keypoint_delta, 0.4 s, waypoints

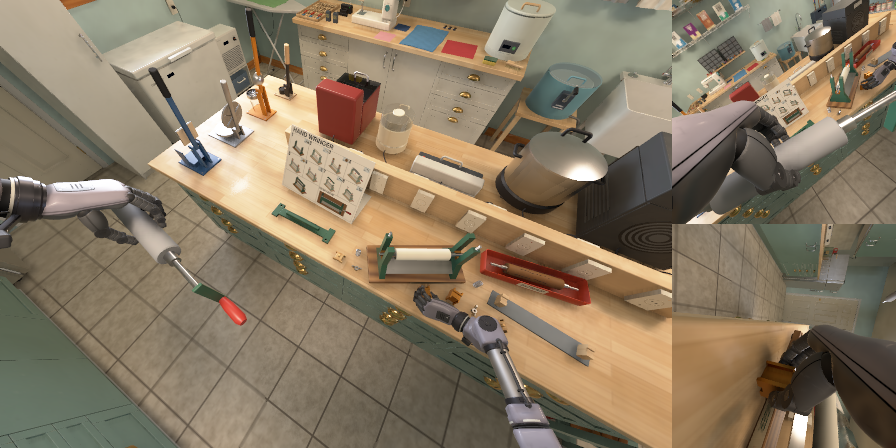R 339 872 190, -1 57 82, -100 0 -2, 31, tips 15 23 125, 22 69 126, 5 70 126, -12 66 122, -32 66 109. L -381 394 214, 11 99 -9, -64 0 -76, 38, tips 15 -19 125, 23 -72 126, 5 -73 126, -13 -73 122, -33 -71 109. Base. Head 0 60. Camera 902, 0 87 50, 100 0 0

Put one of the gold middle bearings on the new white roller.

R499489501483500500517500501t501521494i499489497m500493498r500496500l500497500 L500498500509499512490499489t502476494i500512497m500508498r498503499l500501500 B500500500
